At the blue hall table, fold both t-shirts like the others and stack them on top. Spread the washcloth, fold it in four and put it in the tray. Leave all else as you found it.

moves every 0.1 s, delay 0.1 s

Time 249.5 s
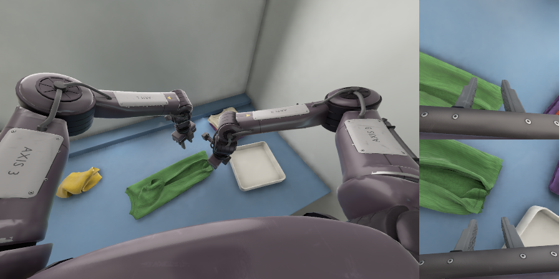C554 R507651328491598518564491577040e582557315 L471650353499600503563498577040e432542300

R487506495499515503500 L517507495498515499500e513514503
R487507496498515503500 L517507495498515499500
R487508497498515502500 L518508495498515498500
R487508497499515502500 L518509494498515498500
R487507498499514503500 L517508494498514499500e518513501
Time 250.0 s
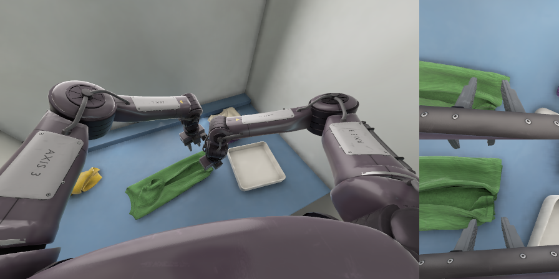C554 R500655326492598517583497555040e575562316 L481655351502600498583500556040e439547301

R492504499500508502500 L511505496499509500500e513513500
R497501499 L503501498
R499499498500500500500
hold
hold
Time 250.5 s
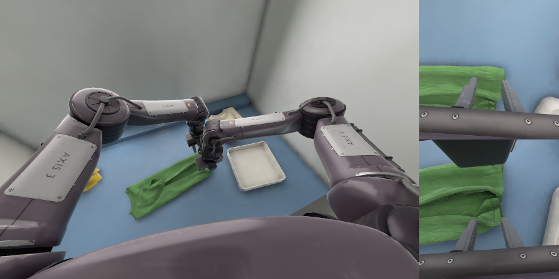C554 R497657326492598518590500544040e572565316 L486657350502600496590500544040e443550301

hold
hold
L498499499
hold
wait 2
R500506499 L501506498
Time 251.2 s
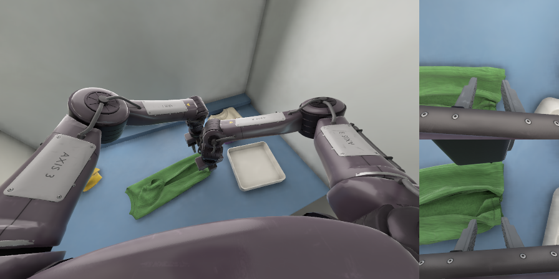C554 R497657326491598518590500544040e572565316 L485657350502600496590500544040e443550301

R501513499 L502513498
R501516499 L502516499499500499500e508521499
R501515499 L502515499
R501515499 L501515498
R501514499 L502514498
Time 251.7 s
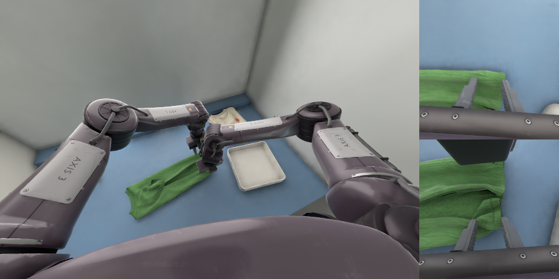C554 R497664326492598517590500544040e572568315 L487665350503600495590500544040e446556300

R501508499e498501500 L501508498
R500502499
L499499499
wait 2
R499500499 L499500498
R499502499 L499501498
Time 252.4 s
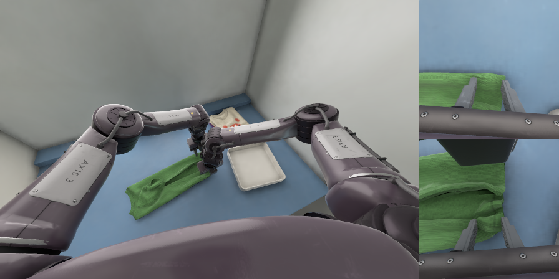C554 R498668326491598518590500544040e572569315 L487668350503600495590500544040e448559300

R500502499
R500502499
R499502499 L500500499
R499503500 L500501499
hold
